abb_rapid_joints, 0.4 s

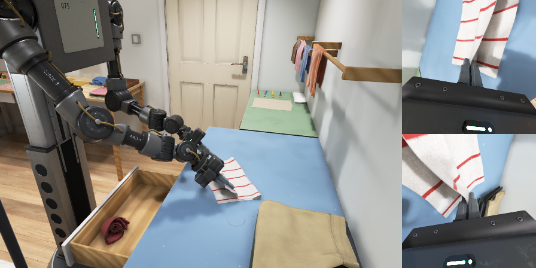R joints 34 -1 -59 43 16 -30 -59, 690 -57 842, 79 7 -61, 57 30 76, 2. L joints 1 -8 -13 82 14 -29 -78, 569 136 851, 81 -4 -59, -57 -30 -76, 2. Torso joints 926. Base. Camera 796 -821 1410, -25 87 -42, 96 27 0
T_ROB_R: MoveAbsJ [34.1,-1.2,-58.7,42.7,15.5,-29.6,-59.2], vmax, fine, tool0;
T_ROB_R: g_MoveTo 2.1;
T_ROB_L: MoveAbsJ [0.5,-7.9,-12.7,81.8,14.2,-28.7,-78.0], vmax, fine, tool0;
T_ROB_L: g_MoveTo 1.9;
Set_torso [926.2];
Set_base [0.0,0.0,0.0];

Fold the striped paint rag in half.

T_ROB_R: MoveAbsJ [32.9,-0.7,-58.7,42.5,15.2,-29.2,-59.0], vmax, fine, tool0;
T_ROB_R: g_MoveTo 5.0;
T_ROB_L: MoveAbsJ [-0.4,-8.3,-12.6,80.4,13.9,-28.0,-77.1], vmax, fine, tool0;
T_ROB_L: g_MoveTo 0.0;
Set_base [-0.1,0.0,0.0];
